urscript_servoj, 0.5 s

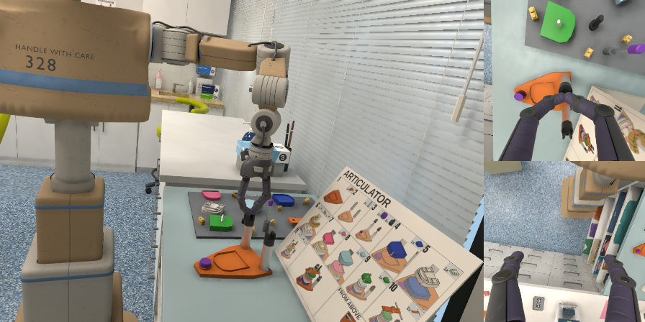R joints 142 28 -99 117 -84 48 88, 285 -199 424, 0 0 -100, 0 100 0, 126, tips 0 -74 146, 0 74 147. L joints 96 60 -114 92 -71 2 42, 367 447 124, 0 0 -100, -17 99 0, 0, tips 0 7 143, 0 -4 144. Torso joints 674. Base. Camera 1106 102 509, -88 36 -30, 33 93 15
servoj([2.4844, 0.4854, -1.7238, 2.0364, -1.4623, 0.8452, 1.5353]) # right
rq_move(0) # right
set_thumb([0.000, -0.074, 0.146]) # right
set_index([0.000, 0.074, 0.147]) # right
servoj([1.6766, 1.0413, -1.9983, 1.6042, -1.2307, 0.0412, 0.7273]) # left
rq_move(255) # left
set_thumb([0.000, 0.007, 0.143]) # left
set_index([0.000, -0.004, 0.144]) # left
set_torso([0.674])
set_base([0.000, 0.000, 0.0000])

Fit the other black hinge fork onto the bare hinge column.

servoj([2.4896, 0.4897, -1.7158, 2.0475, -1.4616, 0.8503, 1.5463]) # right
servoj([1.7129, 1.0605, -1.9811, 1.6406, -1.2780, 0.0482, 0.7382]) # left
rq_move(254) # left
set_thumb([0.000, -0.017, 0.129]) # left
set_index([0.000, 0.031, 0.118]) # left
